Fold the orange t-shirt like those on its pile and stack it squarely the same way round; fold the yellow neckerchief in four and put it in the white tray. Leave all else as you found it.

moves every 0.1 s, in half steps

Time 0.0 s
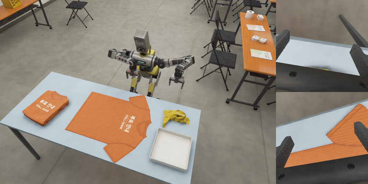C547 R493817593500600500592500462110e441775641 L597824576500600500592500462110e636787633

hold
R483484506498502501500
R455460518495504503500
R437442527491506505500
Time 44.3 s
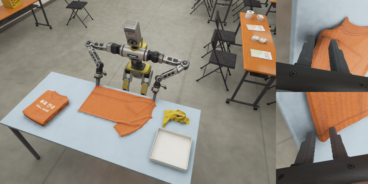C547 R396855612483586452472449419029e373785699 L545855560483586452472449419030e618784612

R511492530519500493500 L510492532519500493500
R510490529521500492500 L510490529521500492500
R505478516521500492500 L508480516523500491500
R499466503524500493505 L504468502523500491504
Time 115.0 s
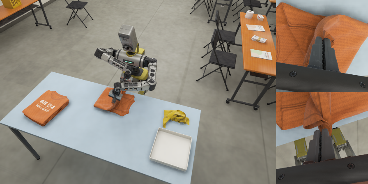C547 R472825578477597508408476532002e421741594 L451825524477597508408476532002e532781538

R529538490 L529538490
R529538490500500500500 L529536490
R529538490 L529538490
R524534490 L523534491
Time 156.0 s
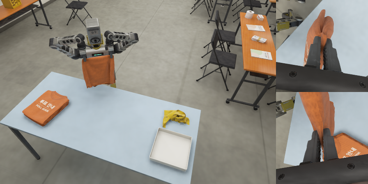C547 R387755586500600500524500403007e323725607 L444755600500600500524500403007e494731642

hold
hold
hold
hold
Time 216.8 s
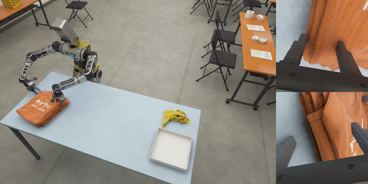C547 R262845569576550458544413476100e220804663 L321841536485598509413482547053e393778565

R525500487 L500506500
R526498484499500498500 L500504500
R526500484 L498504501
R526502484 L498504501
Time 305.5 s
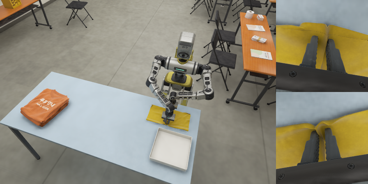C547 R571859492500600500405500530012e534786552 L581859526500600500595500470017e650782514

hold
hold
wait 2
R500504500500500500495 L502504499500500500495
hold
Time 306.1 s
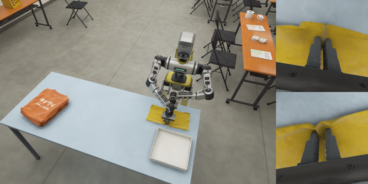C547 R571859492500600500405500530010e534786552 L582859526500600500595500470007e650782514

hold
R500504500500500500503 L500504500
R500504500500500500495 L500504500500500500495
hold
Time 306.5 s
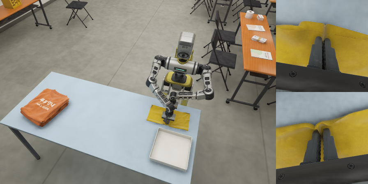C547 R571859492500600499405500530002e534786552 L582859526500600500595500470003e650782514

hold
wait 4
R497502499 L500502500
R497496499 L500498500
R498488501 L500488500
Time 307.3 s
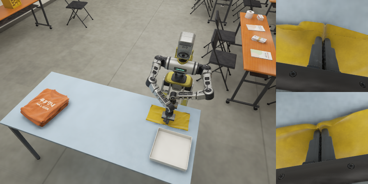C547 R571858492500600500405500530002e534786552 L582858526500600500595500470003e650782514

R500478500e496494500 L500478500e500480500
R500468500e497476499 L500466500
R500464500 L500464500
R500474500 L502476499
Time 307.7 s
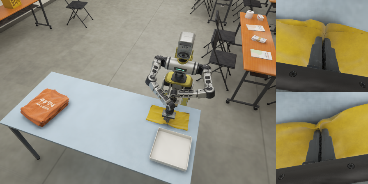C547 R571851492500600499405500530002e533781552 L582851526499600500595500470003e650778514

hold
hold
hold
hold
hold
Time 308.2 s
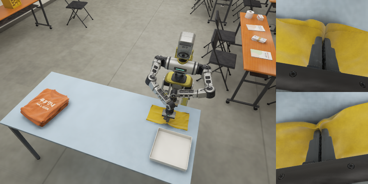C547 R571851492500600500405500530002e533781552 L582851526500600500595500470003e651777514

R502480499 L500478500
R502458499 L500458500
R500446500 L500448500
R500448500 L500450500
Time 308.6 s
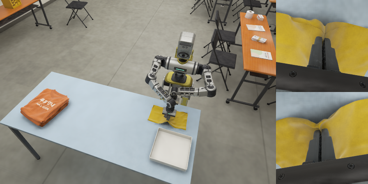C547 R571843492500600499405500530002e532777552 L582843526499600500595500470003e652774514

R500450500 L500450500
R500450500 L500450500
R500448500 L500450500
R500450500 L500450500
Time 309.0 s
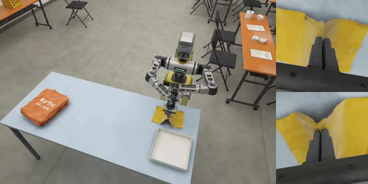C547 R571832492500600499405500530002e532771553 L582832526499600500595501470003e653769514

R500450500 L500450500e501470506
R500450500 L500450500
R500448500 L500450500
R500450500 L500450500
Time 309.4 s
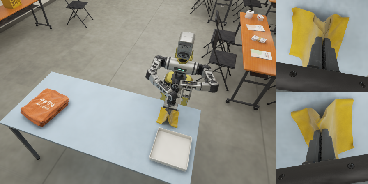C547 R571821492500600499405500530002e532766554 L582821526499600500595501470003e653763515

R500450500 L500450500
R500450500 L500450500
R500450500 L500450500
R500454500 L500454500
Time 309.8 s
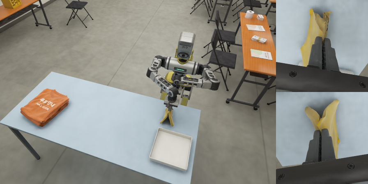C547 R571810492500600499405500530002e534761555 L582810526499600500595501470003e654759517

R500470500 L500472500
hold
hold
hold
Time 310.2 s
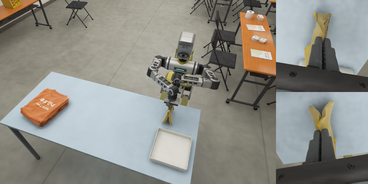C547 R571807492500600500405500530002e535760555 L582808526500600500595500470003e654757517

L500500500
hold
hold
hold
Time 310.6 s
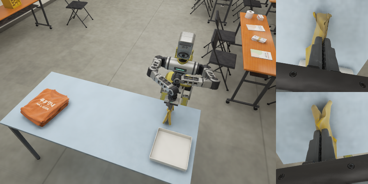C547 R571808492500600500405500530002e535760555 L582808526500600500595500470003e654757517

hold
hold
hold
hold
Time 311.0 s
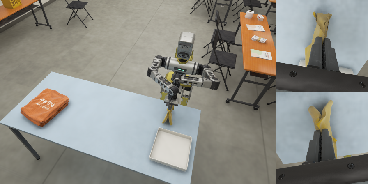C547 R571808492500600500405500530002e535760555 L582808526500600500595500470003e654757517

hold
hold
hold
hold
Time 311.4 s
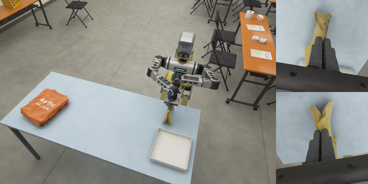C547 R571808492500600500405500530002e535760555 L582808526499600500595500470003e654757517

hold
hold
hold
hold
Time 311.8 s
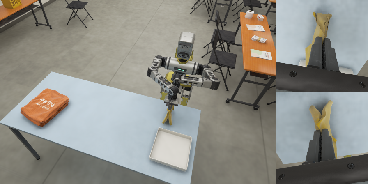C547 R571808492500600500405500530002e535760555 L582808526499600500595500470003e654757517

hold
hold
hold
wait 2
R496494505499516498500 L509496492499514498500
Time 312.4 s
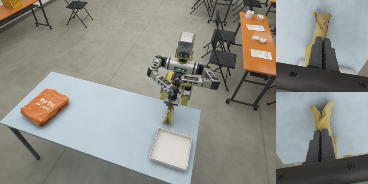C547 R571808492500600500405500530002e535760555 L582808526499600500595500470003e654757517

R494490509498530497500 L518490484497530495500e512494500
R490488511498536497500 L522488482497536495500e514492501
R490488511498536497500 L522488482497536495500
R489488509498538497500 L524488481495536496500
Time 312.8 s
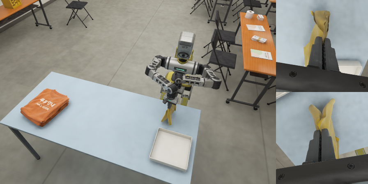C547 R569805494502600498415503552002e530758557 L586806523502600498585497448003e656756517

R490488511497536495500 L524488481495536496500
R490488511497536495500 L522488482498536497500
R490488511498536497500 L522488482498536497500
R490490511498536497500 L522488482495536496500
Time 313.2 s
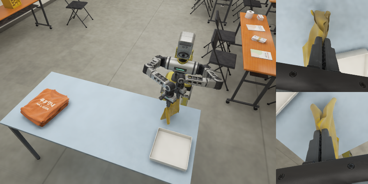C547 R567803496504600495432507573002e526756560 L591803519503600495568494427003e660757517

R489488509496536498500 L524488481495536496500
R487488510496536498500 L522488482497536495500
R490488511496536498500 L521490480497536495500
R497492514493536497500 L515492479493536497500
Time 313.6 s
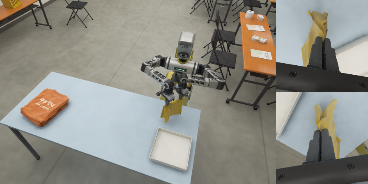C547 R565800499504599491454510588002e522753563 L596800515505599491546490412003e664757517

R502496515492534498500 L509496476490534499500
R505498516493534500500 L506496475490534499500
R507496515491534501500 L504496476491534501500e515498502
R506496517490534499500 L504496476491534501500e518498503
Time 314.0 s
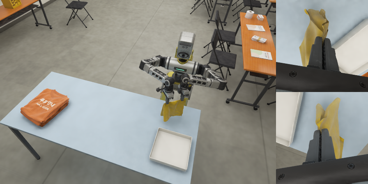C547 R565800502501599484478516596002e519750566 L597800510502599483522483404003e667758517

R506496517490534499500 L506498475490534499500
R505496516491534501500e498478515 L504498476490534499500
R505496516491532501500e500474516 L504496476489532502500
R506496517490532499500 L505496478489532502500
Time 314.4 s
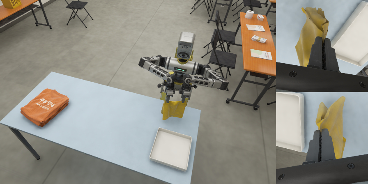C547 R566799505496597476502524597002e518746570 L598799504496597476498476403003e671758517

R503498517490534499500 L504496476490534499500
R503498517491534501500 L504496476490534499500
R506496517491534501500 L504496476490534499500
R506496517491534501500 L505496478488534500500
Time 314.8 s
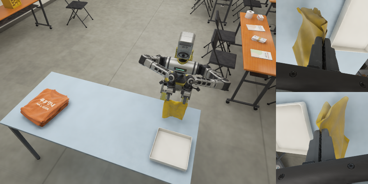C547 R567798509490595471526531592002e518742572 L599798499490595471474470408003e676760517

R503496517492532498500e512476512 L504496479491532501500
R502498511495520499500 L503498486496520500500
hold
hold
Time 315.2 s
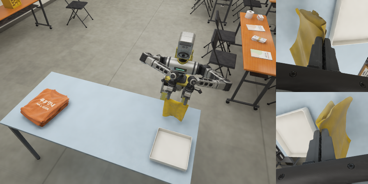C547 R568798512486594469539534585002e520738574 L600798496485594469460466415003e679762518

hold
hold
B501500500
B502500501
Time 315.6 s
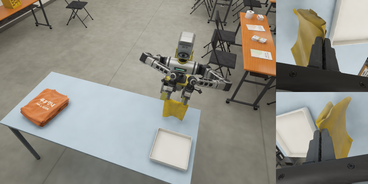C547 R568798511486594469539534585002e520738574 L600798496486594469461466415003e678762518

B503500501
B504500502
B505500502
B505500503
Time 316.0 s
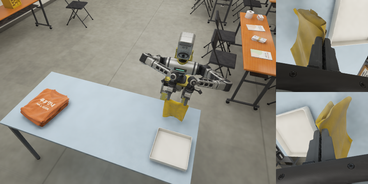C547 R568798510486594469539534586002e520738572 L600798495486594469461466414003e678762516

B506500503
B508500503
B509500503
R499500498 L499500498 B509500504
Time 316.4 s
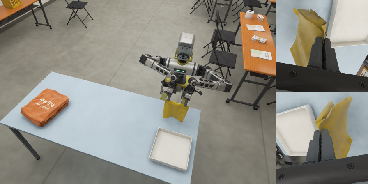C547 R568798506486594469538534586002e519738568 L600798492486594469462466414003e678761514

B509500504
B510500504
B511500505
B511500505
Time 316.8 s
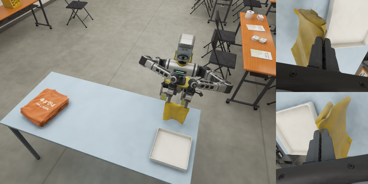C547 R568798501487594469537534586002e518738563 L600798487486594469463466414003e678761511

B511500505
B511500504
B510500504
B510500504
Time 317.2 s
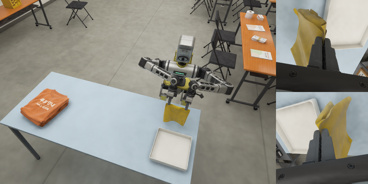C547 R568798496487594468536534587002e517738557 L601798483487594469464466413003e678761507

B510500504
B510500504
B509500504
B508500504
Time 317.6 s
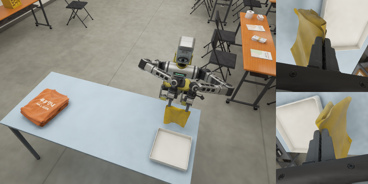C547 R568798492487594468535534587002e517738552 L601798479487594468465466413003e678761504

B507500503
B506500503
B505500502
B504500502
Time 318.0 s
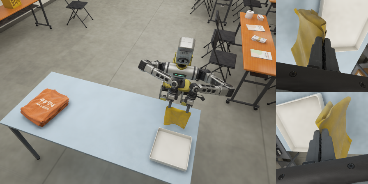C547 R568798489488594468534534588002e517738549 L601798476488594468466466412003e678761502

B503500501
B502500501
hold
hold
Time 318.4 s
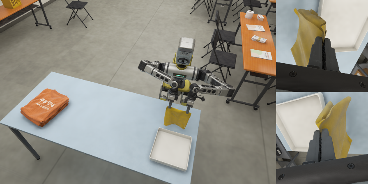C547 R568798488488594468534534588002e517738547 L602798475488594468466466412003e678761502

hold
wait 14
R497494480495498503500 L499494482494498501500
R496488463490498503500 L497488464490498503500
R495486454489498505500 L495484456489498505500
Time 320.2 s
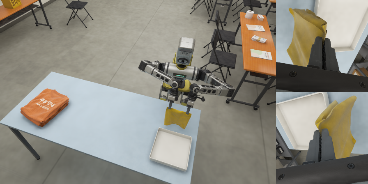C547 R568796484487593465532537587002e518738547 L601796472487593465467463413003e678761501

R494486452489498505500 L496486458487498506500
R494486455486496504500 L496484458486496504500
R493486453486496504500 L495486456487496506500
R487492445484498505500 L486492446485498507500
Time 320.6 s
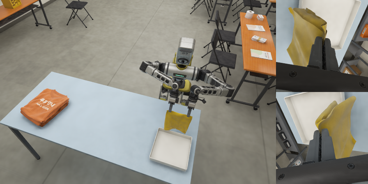C547 R567793474485589456529546584002e520739545 L600793463485589456471454416003e677761501

R481498434483500506500 L481498434483500506500
R477502427481500507500 L478502429480500505500
R475500428479500508500 L475500428479500508500e482506494
R476500430479500508500 L474500429479500508500e482506494
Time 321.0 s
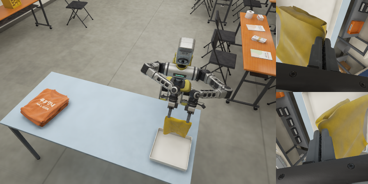C547 R562793459481581445527558577002e523742541 L596793448481581445474442423003e673763500

R476500430479500508500 L476500430479500508500e479512492
R476500430481500507500 L476502430481502507500e479516492
R478502429481500507500 L478502429481502507500e477514493
R478500429478500506500 L476500430479500508500e475512494
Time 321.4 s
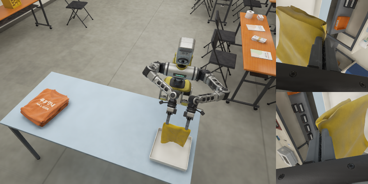C547 R557793444477572434523570568002e526746537 L591793433477572435476431432003e669766498

R476500430478500506500 L476500430479500508500
R476498430481500507500 L476500430479500508500
R478500429481500507500 L476500430479500508500
R478500429479500508500 L476500430479500508500
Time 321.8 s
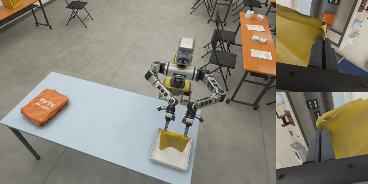C547 R553794429474561425520580557002e531753532 L586794418474560425480420443003e662769497

R476500430479498508500 L476498430478500506500
R477500432480498505500 L476500430480500505500
R478500434480500505500 L476500433481500507500
R481498441483500506500 L479500442484500508500
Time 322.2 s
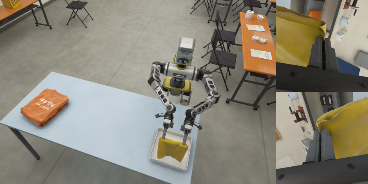C547 R548794414472548417516588545002e538762527 L581794403471548417484412455003e651774496

R486498450485500507500 L483498452485500507500
R488498458487500506500 L486498457487500506500
R492500472490500503500 L490498471490500503500
R495500489
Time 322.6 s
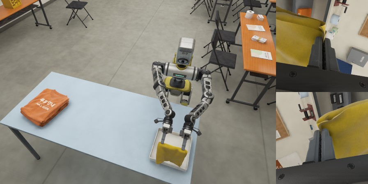C547 R545794406470540413512592538002e550773525 L579794394470540413487408463003e641777497

L497498499
hold
hold
hold
